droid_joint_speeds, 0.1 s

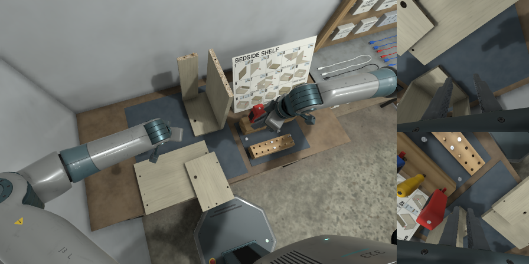R joints 75 45 -93 127 64 -72 47, 510 -138 1074, 18 21 -96, -61 79 6, 16. L joints 89 45 -117 116 58 -53 59, 595 201 1034, 31 -15 -94, 42 91 0, 45. Torso joints 929. Base. Camera 292 183 1810, 33 -11 -94, -31 -95 0

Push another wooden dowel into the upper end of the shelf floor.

[-0.41, 0.37, -0.21, 0.15, -0.64, 0.29, -0.26, 0.87, 0.00, 0.00, 0.00, 0.00, 0.00, 0.00, 0.00, 0.65, 0.000, 0.000, 0.000, 0.00]
